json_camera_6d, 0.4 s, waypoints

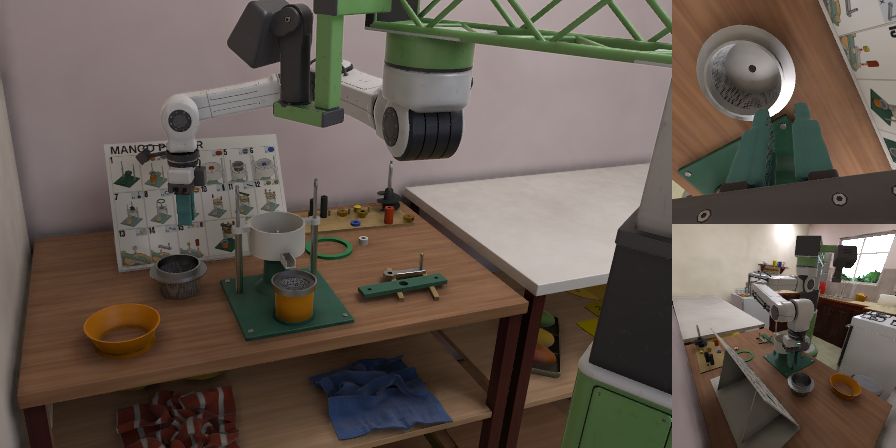R -328 -15 1381, -4 92 39, -2 -39 92, 19. Base. Camera 703, 4 -92 -40
{"arm": {"position": [-0.328, -0.015, 1.381], "rotation": [-0.999, -0.025, -0.031, -0.018, -0.392, 0.920], "gripper": 0.019}, "base": [0.000, 0.000, 0.000]}

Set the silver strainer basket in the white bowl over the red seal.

{"arm": {"position": [-0.343, 0.054, 1.410], "rotation": [-0.999, -0.031, -0.033, -0.018, -0.397, 0.918], "gripper": 0.019}, "base": [0.000, 0.000, 0.000]}
